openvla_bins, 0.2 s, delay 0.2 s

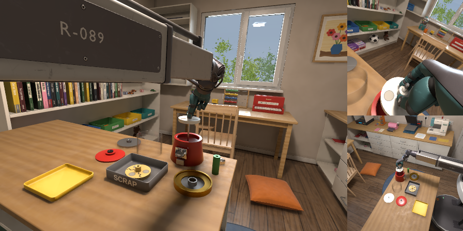R 69 -6 760, -33 90 28, 18 -23 96, 15, tips 15 33 121, 23 63 123, 6 64 122, -8 29 64, -17 31 57. Base. Camera 380, 4 -97 -24

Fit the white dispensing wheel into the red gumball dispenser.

127 148 133 128 128 128 0 128 128 128 128 128 128 128 128 128 128 128 128 128 128 128 128 128 128
